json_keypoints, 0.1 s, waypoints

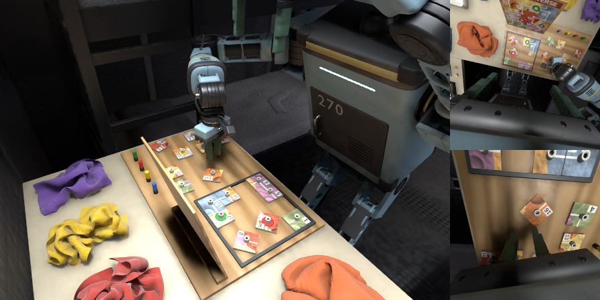R 422 -210 68, 0 0 -100, 96 28 0, 29. L 432 -19 479, 0 0 -100, 0 -100 0, 110. Base. Camera 786 416 637, -43 -67 -61, -84 54 1
{"right": {"points": [421.6, -210.2, 188.5, 398.6, -216.9, 68.4, 445.2, -203.3, 68.5]}, "left": {"points": [431.8, -18.8, 598.6, 431.7, -83.9, 478.6, 431.8, 46.1, 478.5]}, "base": [0.0, 0.0, 0.000]}

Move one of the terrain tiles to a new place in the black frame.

{"right": {"points": [406.9, -257.1, 188.3, 383.1, -254.5, 68.2, 431.3, -259.8, 68.3]}, "left": {"points": [431.6, -19.0, 598.7, 431.7, -84.0, 478.7, 431.6, 46.0, 478.7]}, "base": [0.1, -0.1, 0.000]}
